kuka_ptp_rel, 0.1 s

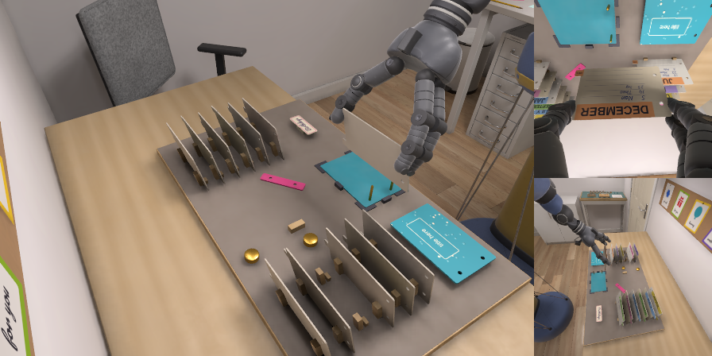R joints 132 21 -124 122 -57 -13 100, 778 -34 204, 60 4 -80, 4 100 8, 143, tips 0 -85 176, 15 77 178, -15 85 179. Torso joints 619. Base. Camera 1160 328 571, -35 -66 -67, -87 50 -3

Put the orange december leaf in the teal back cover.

PTP_REL {A1 0.48, A2 1.31, A3 -0.67, A4 2.66, A5 0.12, A6 -0.79, A7 0.76}
GRIP(128.3)
